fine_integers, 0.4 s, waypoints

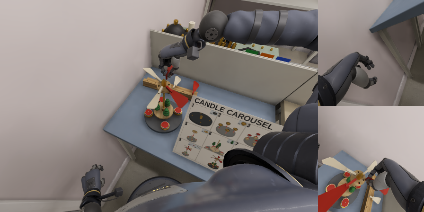R 485 -203 1055, 2 6 -100, 72 70 6, 0, tips 15 37 124, 16 55 125, 7 45 63, -10 42 56, -22 42 51. L 310 200 687, 26 2 -97, -96 -8 -26, 30, tips 15 -24 124, 23 -69 125, 7 -69 125, -10 -40 66, -21 -39 60. Base. Head -21 55. Camera 117 -27 1419, 53 -21 -82, -36 -93 0
48466,-20315,105465,-12209,-28922,-944,0,1520,3698,12414,1611,5542,12535,652,4538,6317,-1045,4216,5626,-2182,4151,5116,30967,20006,68672,-21674,19871,-2632,3014,1466,-2386,12419,2334,-6891,12544,651,-6909,12528,-1011,-3989,6604,-2131,-3883,5960,0,0,0,-3717,9662

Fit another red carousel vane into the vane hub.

48090,-19778,104761,-12804,-29493,-636,14,1630,4486,12188,1721,4697,12245,647,4497,6319,-1068,4239,5613,-2136,4151,5098,30959,20023,68672,-21675,19871,-2640,3013,1470,-2408,12393,2319,-6903,12538,654,-6913,12524,-1018,-3987,6602,-2100,-3893,5966,1,0,0,-3691,9662
